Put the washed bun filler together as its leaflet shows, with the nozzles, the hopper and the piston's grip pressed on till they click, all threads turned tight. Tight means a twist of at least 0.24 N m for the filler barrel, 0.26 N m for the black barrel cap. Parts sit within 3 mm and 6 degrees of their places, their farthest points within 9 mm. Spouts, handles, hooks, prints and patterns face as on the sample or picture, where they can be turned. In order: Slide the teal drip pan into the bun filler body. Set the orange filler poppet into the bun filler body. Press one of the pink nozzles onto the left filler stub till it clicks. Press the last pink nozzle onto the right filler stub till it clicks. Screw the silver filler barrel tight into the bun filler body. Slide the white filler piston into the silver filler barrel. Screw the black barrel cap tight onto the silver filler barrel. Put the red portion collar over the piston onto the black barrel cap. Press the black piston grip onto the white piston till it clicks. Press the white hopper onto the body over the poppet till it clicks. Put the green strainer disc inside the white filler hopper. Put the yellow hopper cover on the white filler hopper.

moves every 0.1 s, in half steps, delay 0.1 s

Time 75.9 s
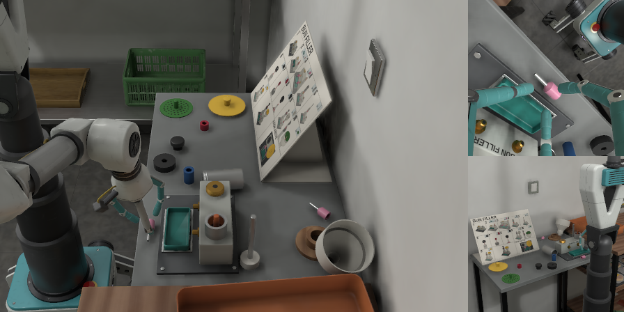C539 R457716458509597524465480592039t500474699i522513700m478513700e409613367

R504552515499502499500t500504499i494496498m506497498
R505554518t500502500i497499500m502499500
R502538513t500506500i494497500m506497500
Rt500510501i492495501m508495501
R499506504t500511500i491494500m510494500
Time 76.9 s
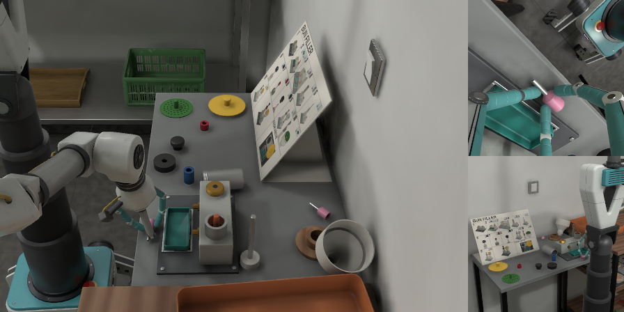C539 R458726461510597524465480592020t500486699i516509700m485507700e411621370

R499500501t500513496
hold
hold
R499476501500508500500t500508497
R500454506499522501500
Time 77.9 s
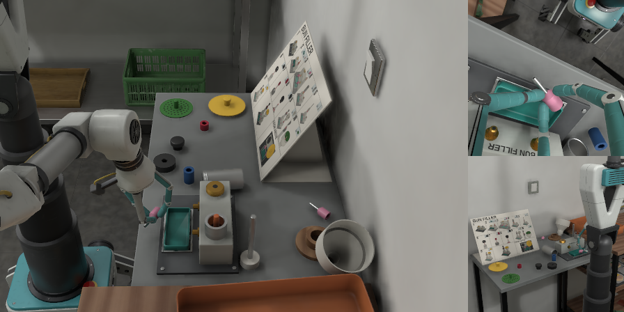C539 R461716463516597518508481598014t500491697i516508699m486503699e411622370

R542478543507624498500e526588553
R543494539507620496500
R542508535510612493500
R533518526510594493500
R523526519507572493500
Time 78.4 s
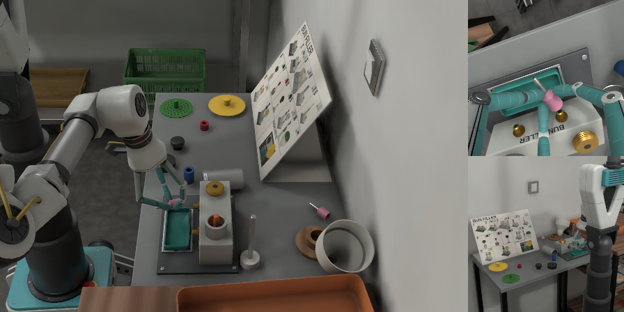C539 R470714469526596505574476563014t500491697i516508699m486503699e416639381

R514520511506546494500
hold
hold
hold
hold
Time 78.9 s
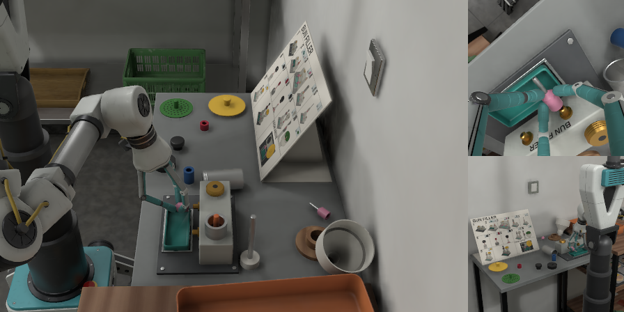C539 R473717470530595501587473541014t500491697i516508699m487503699e415648387

hold
R503498503499494501500
R507496501500490503500
R513496501500488503500
R514496500500490503500m519496494
R516498501
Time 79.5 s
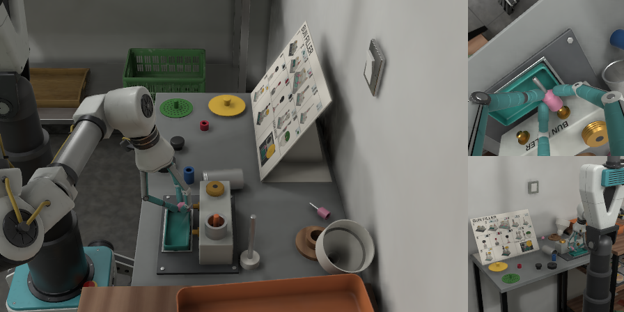C539 R474717471528596502586474544014t500491697i516508699m487503699e416647387

R516498501
R518496504500498500500i479490493
R521496504
R524494504t500509497i478491493
R526494505m518497494
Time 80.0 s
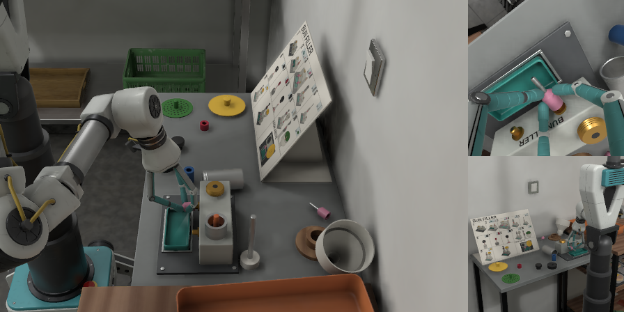C539 R477717471528596503585474546014t500490697i516507700m487503699e418647387

Ri478493493m517497494
R517494505t500511496i477495493
hold
hold
hold
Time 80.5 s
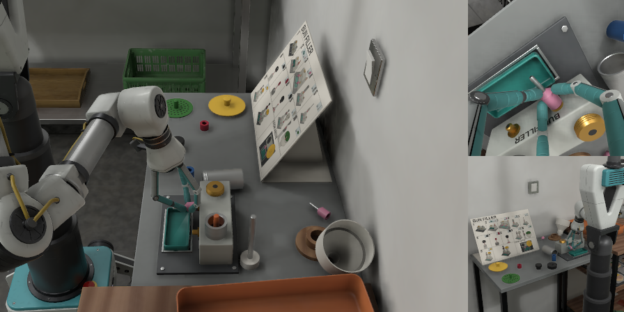C539 R479716471527596503585475547015t500489698i516505700m488501699e419647388

R501498501
R496498501
R494498500
Rt500508497i483496495m512499496
R496498501t500502500i494498499m504499499
R494498503t500498501i501499500m500499500
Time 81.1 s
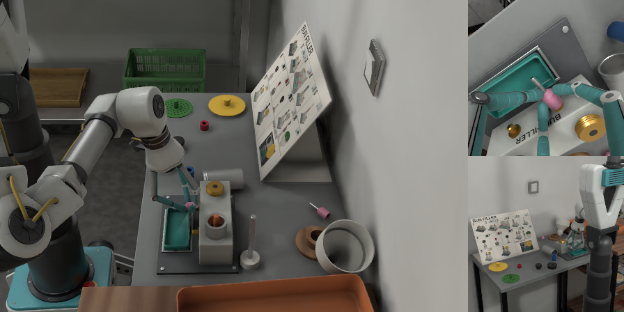C539 R478716471528596503585474547014t500490697i516507700m487503699e419647387

R493498502t500497501i501499500m499499500
R489496503t500497500i501500500m498500500
R479474502t500497500i501500500m498501500
R476448502500502500500t500492500i504502499m494504500
R503422503503514500500t500489501i504504499m493507500
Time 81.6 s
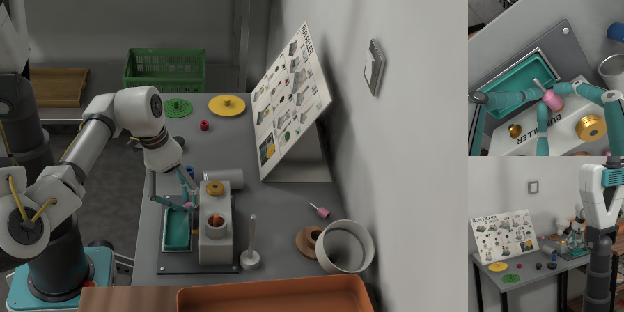C539 R477716471528596503585474546019t500487698i518507700m485502699e418647387

R541412506506528500500i502504499m495508500e538488509
R584418514511546500500i500503500e559500532
R612432519514562500500
R629448522517572500500m500501500
R635458522520576500500t500498500i501501500m499502500
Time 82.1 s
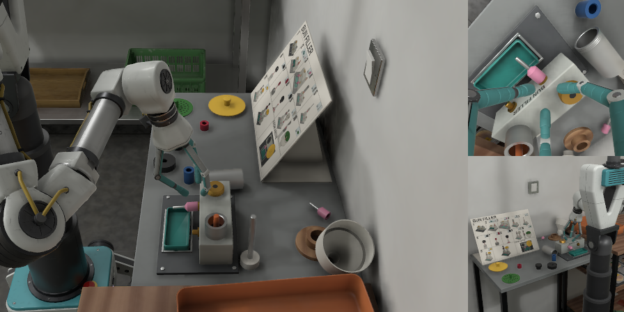C539 R486702472529596502592472527036t500476699i521512699m479511699e425646391

R640468522520578500500
R642476520521578498500
R643484522520578497500e564518587
R643494522521578495500
R642504520520578494500
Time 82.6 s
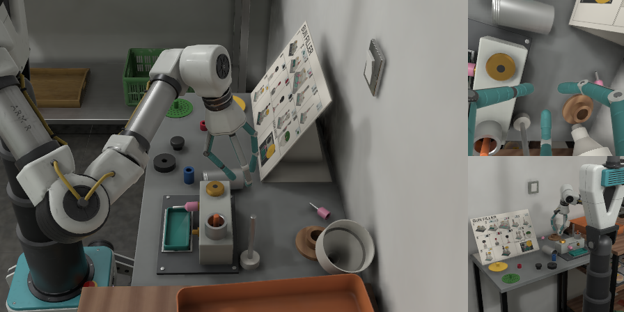C539 R513696475528596500593472474039t500474699i522513700m478513699e439652407

R642516520520578494500
R638530519520578494500
R630548518520576494500e547504598
R615568516520574494500e535506590
R594582513518566493500e525506580
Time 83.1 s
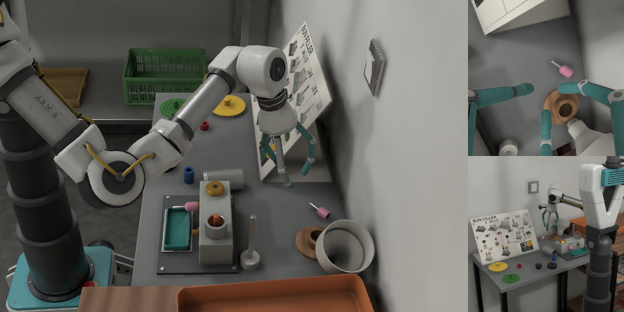C539 R541700479529596497566478428039t500474699i522513700m478513699e450654427

R565586507514550494500
R541578504508532494500
R520554503504518496500
R507530501
hold
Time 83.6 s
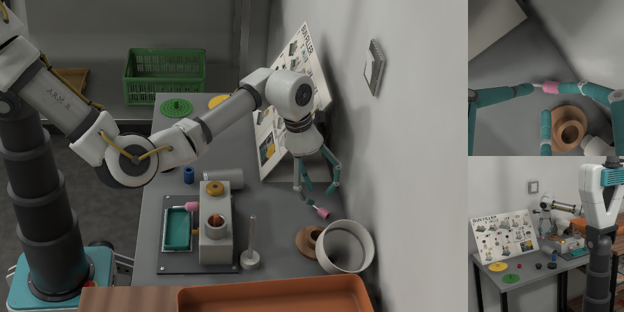C539 R555715480530595496538484409039t500474699i522513700m478513699e453655439

hold
hold
hold
R503518503
R510538501t500501501i499500500m501499500
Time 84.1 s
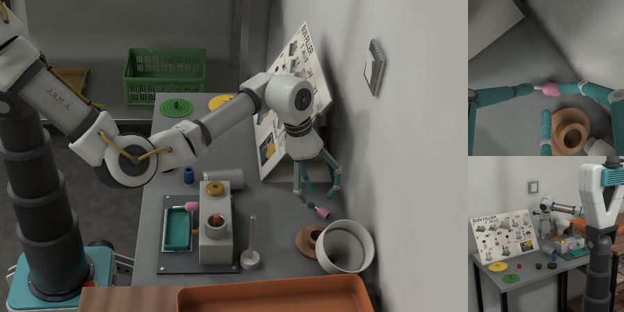C539 R556716480531595496537484408039t500474699i522513700m478513699e453656440

R516552501t500503500i495497499m505497499
R516552501t500501500i498499500m502499500
R510536501t500506500i494497500m505497500
R504520501t500510500i491495500m508495500
Rt500511500i490494500m510494500
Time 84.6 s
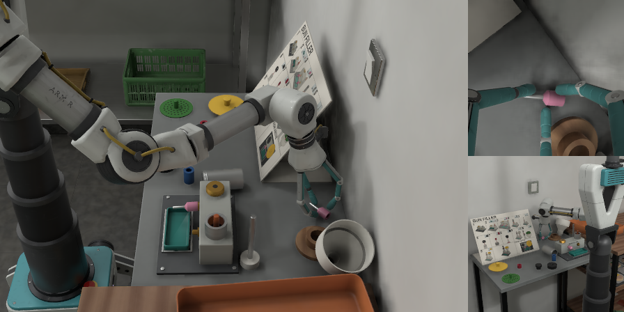C539 R558725480531595495537484408029t500479699i518510699m482510699e453656443

Rt500501499i498499499m502499499
R499500501500498500500t500503497i492496496m508495496
Rt500509495i486492493m515492493
Rt500511496i484491493m517491493
Rm516491494
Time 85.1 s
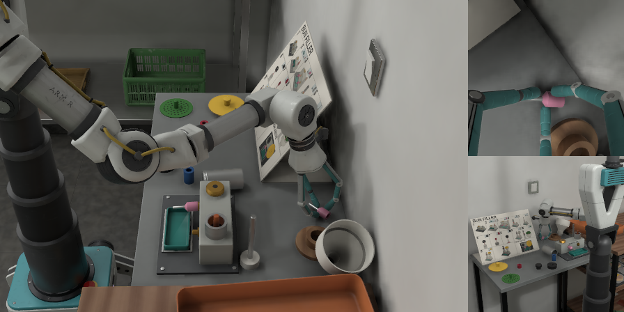C539 R559726480531595496537484409019t500486697i514505698m484508698e453656443

Ri485495495
hold
hold
R494470500
R489442500499498499500e505492477
R467412496497492500500
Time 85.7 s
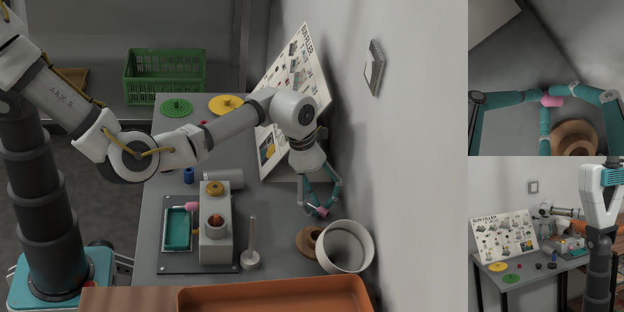C539 R558725480531595496538484409016t500488696i514503698m484507698e453656443

R442400488496486501500
R411404483494478503500
R389416476493474502500
R372432474492470503500e442514408
R364444471492470503500e438510406
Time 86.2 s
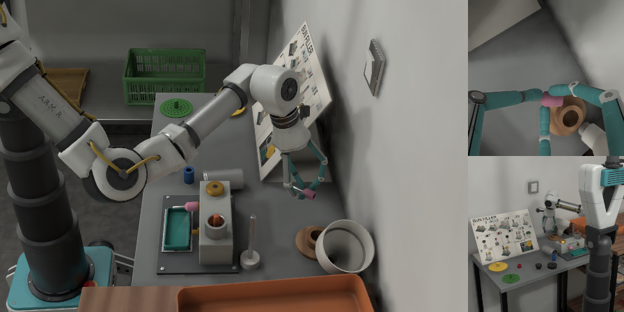C539 R545708477531595497548481414016t500488696i513503698m484507698e449657432

R359456470490468504500e433506405
R358464468492468506500
R357472467492468506500
R355476466493470504500
R354482464493470504500
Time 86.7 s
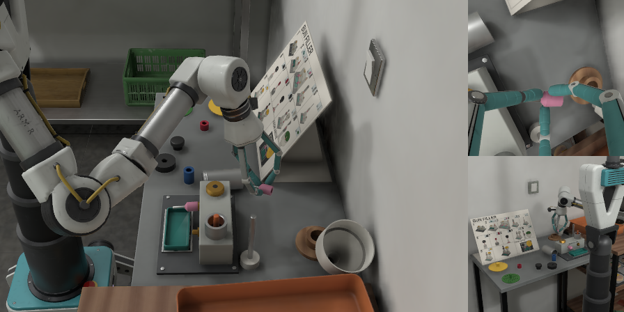C539 R518700471530595498565478427016t500488696i513503698m484507698e435659414

R355488463492468503500e414478405
R356496459492468503500e411466400
R359504456492468503500
R363518451493468504500
R372532448493470504500
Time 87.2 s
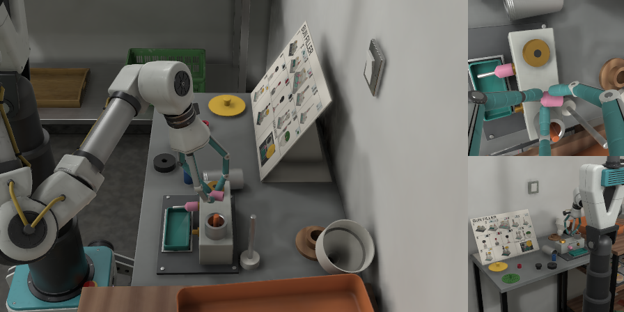C539 R491699463530595499579475444016t500488696i513503698m484507698e418655396

R394558448493470504500
R421578452494474503500
R453584465494480503500
R478576479
R491552492
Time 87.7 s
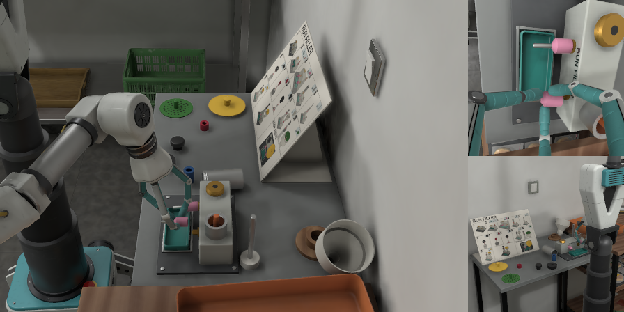C539 R474711453528596501588475459016t500488696i513503698m484507698e400645381

R497528497
hold
hold
hold
hold
hold
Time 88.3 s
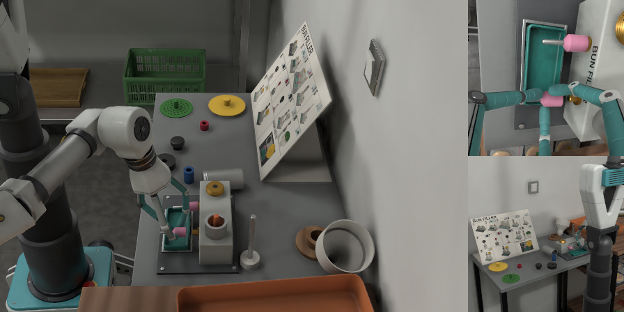C539 R473717452527596500589475461016t500488696i513503698m484507698e398646381

R504496501
R510496501500498500500
R514496503
R516496501
R516496501500498500500
R517496503
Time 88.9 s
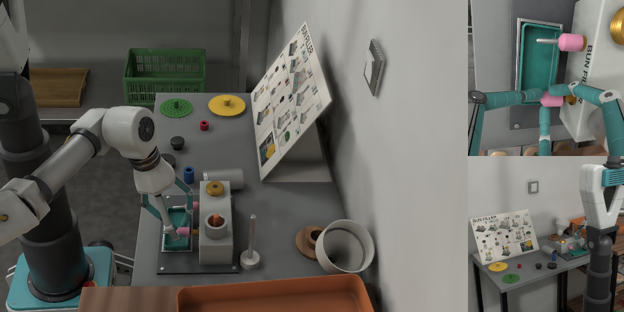C539 R475717452527596501589475461016t500488696i513503698m484507698e399646381

R518496504
R521496504
R524494501e516494498
R528492500i487498496m517495495
hold
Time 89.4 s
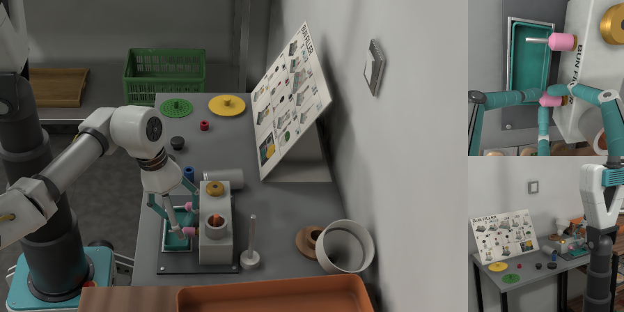C539 R479716453527596501589476462016t500487697i512501697m483505698e402647382

Rt500508498i489501497m518498495
Ri489502497
Rm518500495
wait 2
R516496498t500517494i481497493m526495491
R520496497t500523491i474493489m533491487
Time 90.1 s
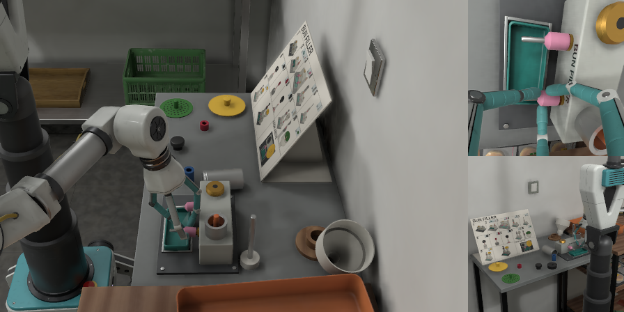C539 R480716453526597501589476462017t500486697i512500697m483503698e403646382

R523496497i473492488m534490486
R523494497
R524492495
R525492497i473494488
R525492497t500521492i472492487m533487485
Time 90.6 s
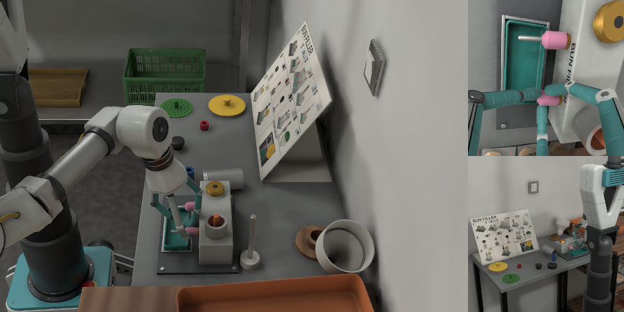C539 R481716452526597501590477462016t500486697i512498697m484503698e404646382

hold
hold
hold
hold
R506496500
R494498503
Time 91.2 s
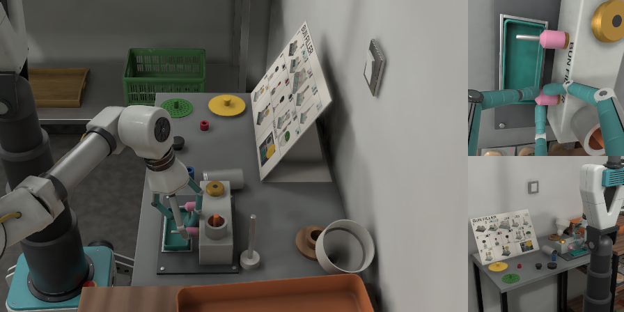C539 R481716452525597501590477462017t500484697i511495696m483500698e404646383

R492498503
Rt500517494i480494491m525491490
R494498503t500504498i492497497m508495497
R493498502t500497501i500498500m499498500
R490498502t500497501i501499500m498499500
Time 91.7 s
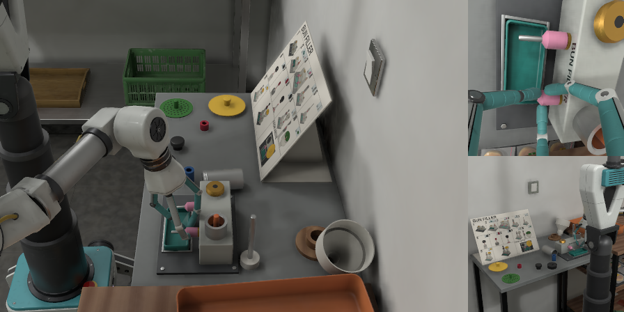C539 R480716452527596501589475462016t500486696i512497697m483503698e403646382

R486494503t500497501i502500500
R476472502t500496500i502501500m498500500
R469450509499496501500t500494500i503501500m497500500
R471448544496482504500i504505500m497503500
R476460585493462507500t500496501i506510501m499506500
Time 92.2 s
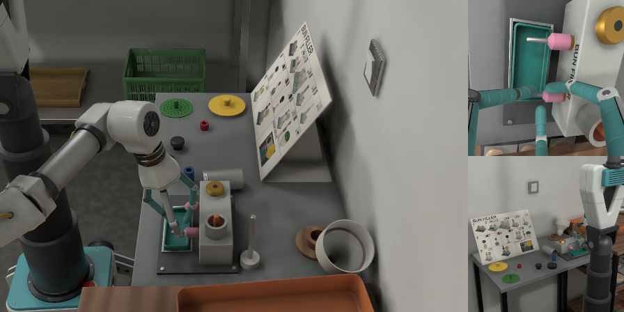C539 R477712453527596501589475463025t500479697i515498697m480503698e402645381

R481474623487444507500t500491502i510514502m495509501
R483478642483434506500t500486502i513514502m491511501
R483476650477424503500t500482501i515513502m486511501e602560604
R483474650472416498500t500484500i514511501m486510500e611548616
R484476649462408494500t500491500e619536624
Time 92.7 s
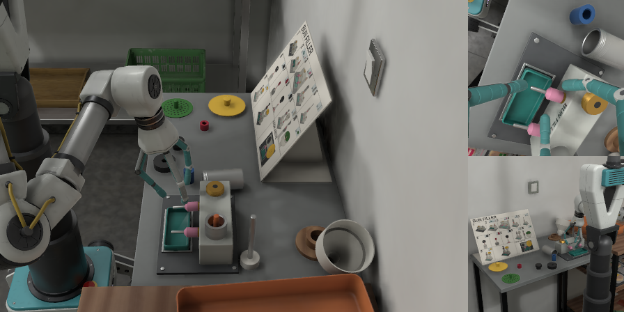C539 R473707476523597501597477502061t500461699i531517699m468517700e415656394

R488478642455402487500
R496484625446400481500
R506492603442402477500m500501500e612484611
R518502579437408473500e622452593
R529510556434414470500e627428579
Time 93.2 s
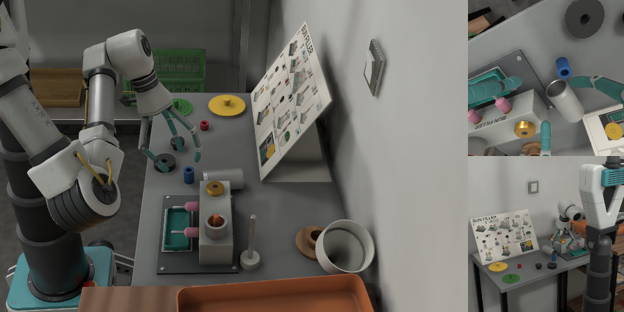C539 R473704500536592488572481567076t500455699i538522700m461522699e438660420

R542518535433422466500e617418569
R550522518437434467500e593426559
R557524505451450473500
R558522498467468482500
R545516496481484490500
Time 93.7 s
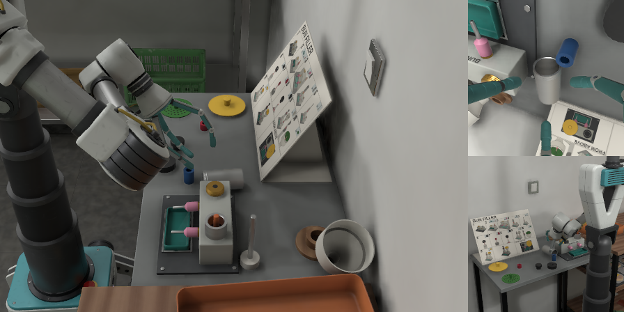C539 R484707505563574476531504595076t500455699i538522700m462522699e459648434

hold
hold
R501498501
hold
hold
R506512500
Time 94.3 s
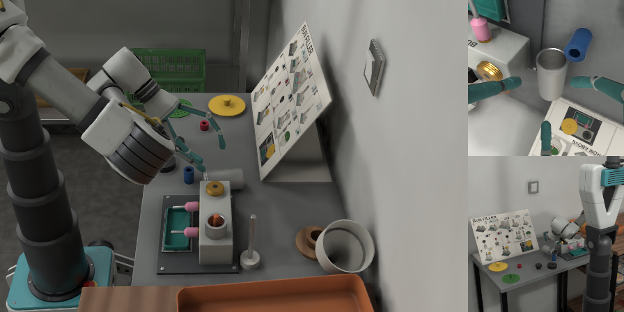C539 R489708504566571475527509596076t500455699i538522700m462522699e461645435

R513528498
R521546493
R525554491t500503500i498499500m502499500
R525554491i496498500m503498500e497500486
R521548493503500500500t500508499i489494498m510494499e498500490
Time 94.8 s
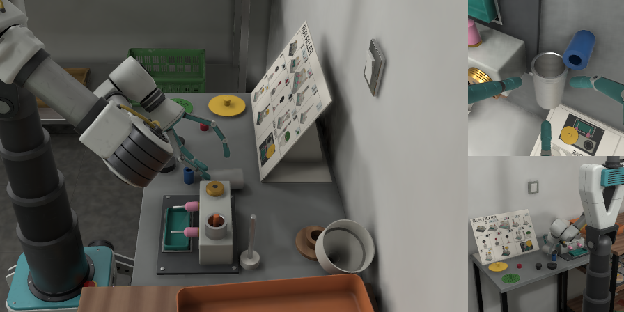C539 R493715503566571475527509596074t500457699i537522700m462522699e460646434

R515532496t500504500i497498500m503498500
R507516498500498500500t500507500i495497500m506497500
R503504500t500510501i502501501m507496501
Rt500499500m510494500
Rm510494500
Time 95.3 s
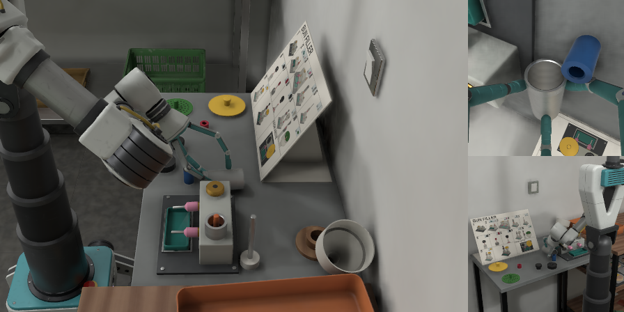C539 R495720502566571475526509596056t500466700i531519699m473516699e460646433

Rt500503499i498498499m502499499
Rt500512498i490494498m509496497
Rt500512499
Ri491494499m510494498
Rt500509499i490492498m511493498
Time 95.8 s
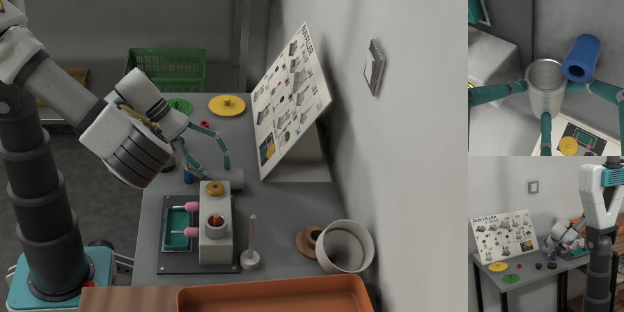C539 R495720502566571476526509596052t500467699i529519699m475514699e460646433

Rt500510498i489491497m512492497
Rt500512498i487491497m513492497
Rt500513498i486490497m515492496
Rt500514497i485489496m516491495
Rt500515497i484488496m518491495
R499502501t500516496i482487495m518490495
R499500501t500518496i481486494m518490495
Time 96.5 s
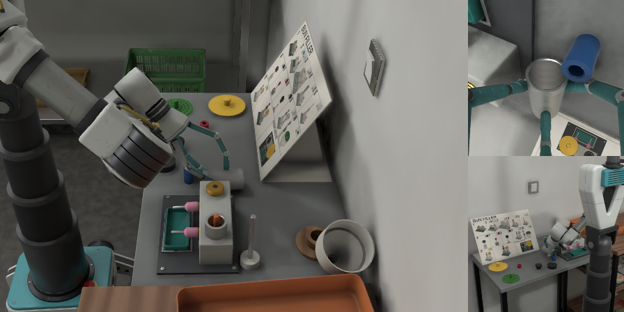C539 R495720502566571476526508596050t500467699i529519699m477513698e460646433

R490484504t500519495i479485493m519490494
R479464507t500519495i478484493m520489494
R470446510t500520495i477482492m520490494
R466436512i477480492m515492496
R468434513i477478491m509496497
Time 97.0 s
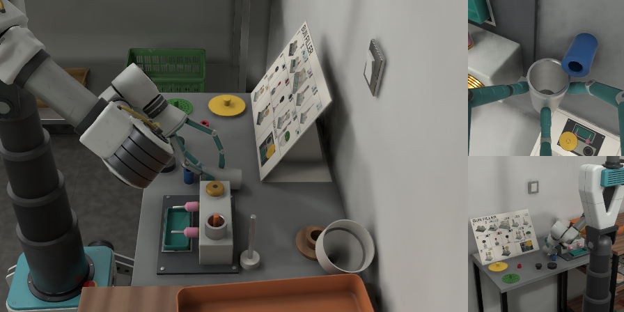C539 R493716503566571476526509596042t500469698i527521699m485508696e460646433

R471438513t500519495i480477492m504499499
R479456510e506492506
R486472506i482476492e506492503
Ri482475493
Ri483474492
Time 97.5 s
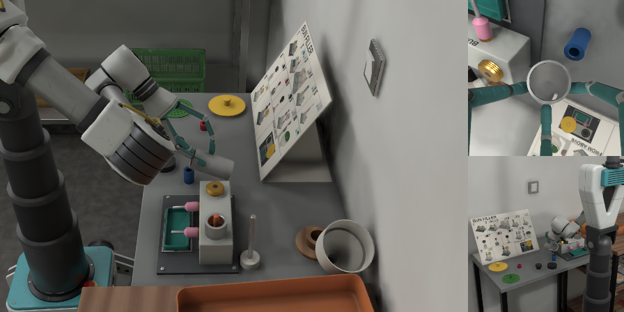C539 R488707505566572476526509596040t500470698i527521699m487508696e461645435

hold
Ri481474492m503500499
R500494503503502500500m501500500
R511478500514508500500m499501501
R524460495530518501500
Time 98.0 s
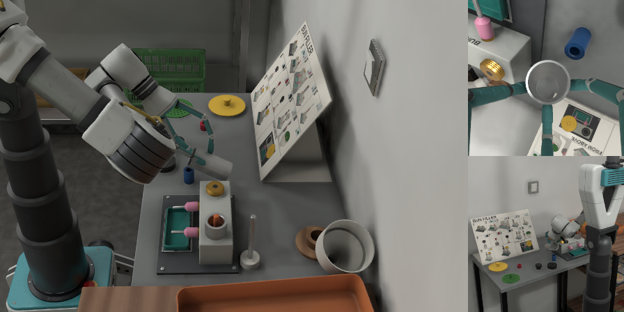C539 R488706505566572476526508596041t500470698i531518699m490508696e461644435

R544448489552534503500t501518496i477479492m508493496
R561444483571548507500e473482401
R572444478585560513500t501518496i478478492m504497498e463482389
R579446470589568517500t501519495i478477492m502500499e454480386
R577448463589572523500e450480390
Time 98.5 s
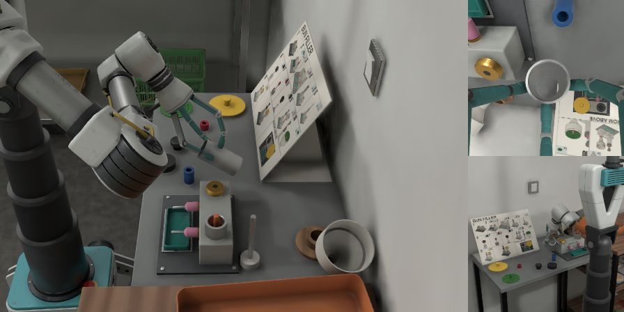C539 R496699503558580488548479585039t500469698i531518699m492505695e458642422

R574448455587574525500e446478395
R558448442583576533500t501519495m502501499e440474395
R538450431580578538500e433468394
R511454422574580544500
R486462420570582548500
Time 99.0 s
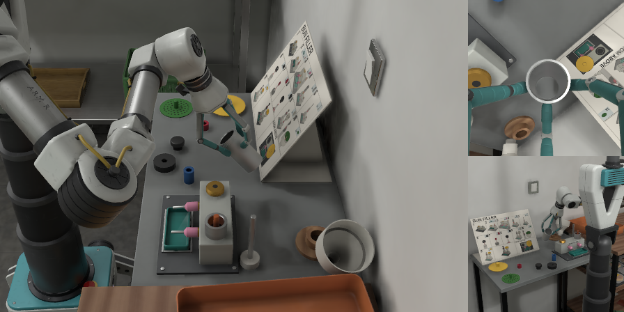C539 R509691495541590512585457530039t500470698i531518699m491507695e448638402

R466468420565582554500t501518495m502501500
R453476424560582558500
R447482432553578563500
R445488439548572563500t501518496m502502500
R448496447536556552500
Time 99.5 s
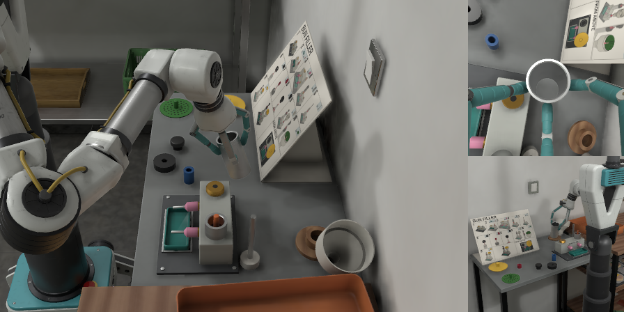C539 R502686481521591536594492466039t500470698i531519699m491507695e432631383

R454502455525540538500
R467502471513522521500
R480500486506510511500
Rt501517496i477477491m502503500
hold
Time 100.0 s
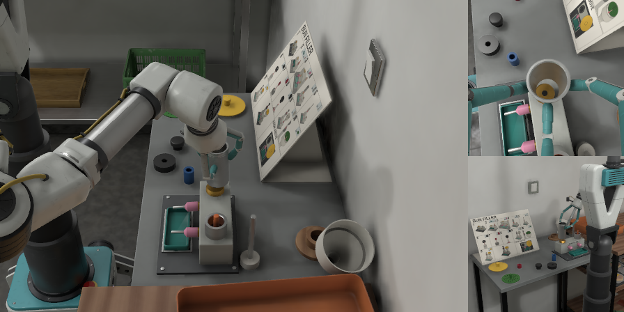C539 R493686474510588547579522443039t500470698i531519699m491508695e422624375

hold
hold
R497504500499500501500
R497514500497500503500
R497520500
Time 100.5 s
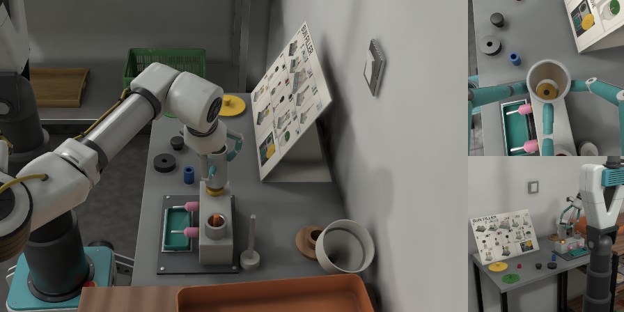C539 R493687474509588547579523443040t500470698i530520699m491509695e422624375

R499520501497500503500t501517496m503503500
R499520501
R499518501
R496512501
hold
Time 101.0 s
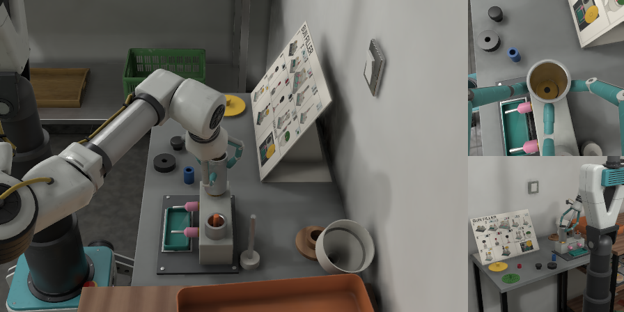C539 R493691473507589546578523442040t500470698i530520699m492511695e423626376

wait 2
R499500501499500499500t501508498i488488496m501500500
R499500501499498499500t500501500i500500501m500500501
Rt500499500i501500500m499501500
Rt500499500i501501500m498502500
Rt500498500i501500500m497502500
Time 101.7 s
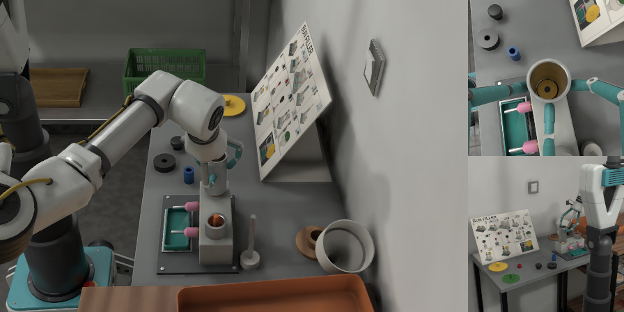C539 R493692473507589545579523443043t500468699i532521700m491511695e423626376

Rt500498500i502501500m497502500
Rt500491500i507503500m486506502
Rt500491501i507502500m479508503
Rt500494501i504501500m480506503
Rt500500501i500499500m488503502
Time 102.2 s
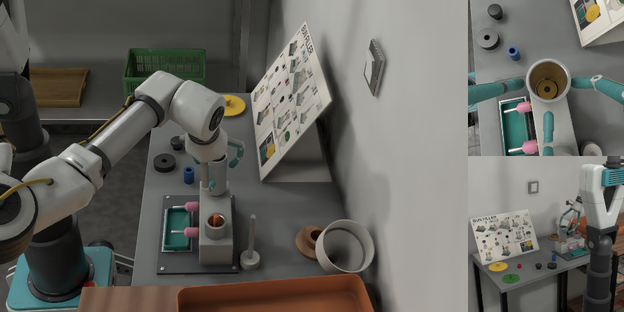C539 R493692473507589545579523443066t500459699i538523699m474518698e423626376

Ri497498500m495501501
Ri497497500
Ri497498500m498500500
Rm499500500
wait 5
R497494503
R499472507499496499500
